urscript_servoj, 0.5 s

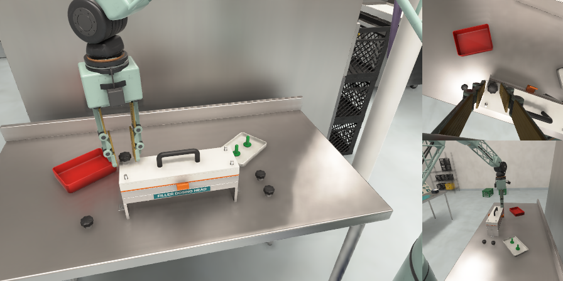R joints 32 38 89 0 53 47, 740 -448 1011, 0 0 -100, -98 -19 0, 45. Torso joints 80. Base. Camera 674 234 1505, -19 -80 -57, -97 23 1
servoj([0.5620, 0.6621, 1.5466, -0.0033, 0.9320, 0.8237])
rq_move(190)
set_torso([0.080])
set_base([0.000, 0.000, 0.0000])

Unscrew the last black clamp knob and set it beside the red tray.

rq_move(254)
